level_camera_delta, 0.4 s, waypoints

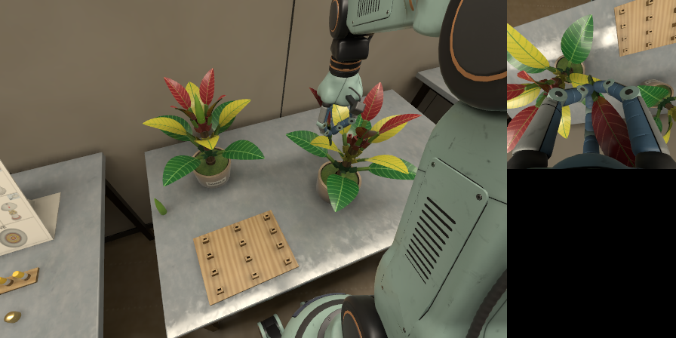R 198 413 440, 8 99 -11, -92 11 38, 4, tips 0 -5 145, 12 5 145, -11 5 145. Base. Head -20 53. Camera 811, 0 80 60, 100 0 0

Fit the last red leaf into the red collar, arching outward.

R582525585499506494496t500505497i491496496m510495495 B500500500
